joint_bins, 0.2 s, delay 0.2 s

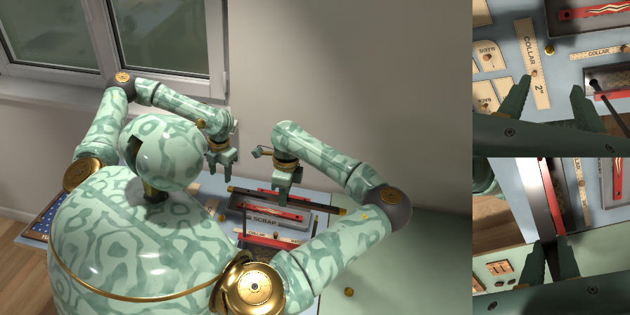R joints 108 25 -90 106 140 -117 11, 431 -79 295, -4 -6 -100, 94 33 -6, 17. L joints 121 38 -118 112 127 -85 92, 452 176 232, -1 1 -100, 0 -100 -1, 53. Torso joints 303. Base. Camera -201 -424 1032, 60 49 -64, 62 -78 -1

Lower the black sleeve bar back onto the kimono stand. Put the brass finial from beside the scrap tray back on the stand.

127 127 128 128 128 128 128 0 104 126 125 120 101 145 126 122 128 128 128 128
